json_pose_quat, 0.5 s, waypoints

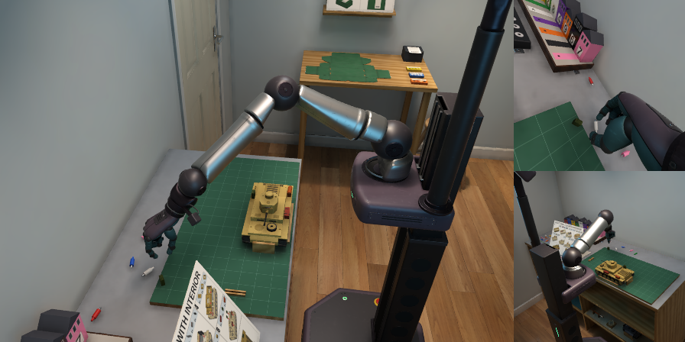R 685 308 117, -1 0 -100, 85 52 -1, 13, tips 15 27 124, 15 67 125, 7 43 74, -10 41 66, -21 39 59. Base. Camera 291 1112 1010, 12 -81 -58, -99 -15 0
{"arm": {"position": [0.685, 0.308, 0.117], "rotation": [0.001, -0.487, -0.873, 0.003], "gripper": 0.013, "thumb": [0.015, 0.027, 0.124], "index": [0.015, 0.067, 0.125], "middle": [0.007, 0.043, 0.074], "ring": [-0.010, 0.041, 0.066], "little": [-0.021, 0.039, 0.059]}, "base": [0.000, 0.000, 0.000]}

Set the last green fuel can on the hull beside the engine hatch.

{"arm": {"position": [0.693, 0.326, 0.070], "rotation": [0.001, -0.462, -0.887, 0.000]}}
